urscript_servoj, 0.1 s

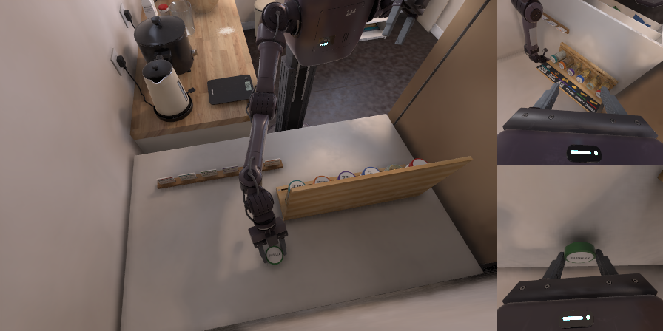R joints 55 21 14 32 -30 -52 0, 769 -448 36, 61 5 -79, -7 100 0, 58. L joints 151 58 -84 139 -67 35 -152, 333 66 412, 46 -45 -76, -9 84 -54, 80. Torso joints 754. Base. Camera 884 -531 862, -49 10 -87, 28 96 -4
servoj([0.9536, 0.3738, 0.2475, 0.5565, -0.5161, -0.9015, -0.0043]) # right
rq_move(121) # right
servoj([2.6364, 1.0144, -1.4682, 2.4200, -1.1762, 0.6035, -2.6554]) # left
rq_move(70) # left
set_torso([0.754])
set_base([0.000, 0.000, 0.0000])

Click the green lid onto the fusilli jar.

servoj([0.9964, 0.3728, 0.2528, 0.5989, -0.5361, -0.9758, 0.0285]) # right
rq_move(144) # right
set_base([0.000, 0.000, -0.0003])
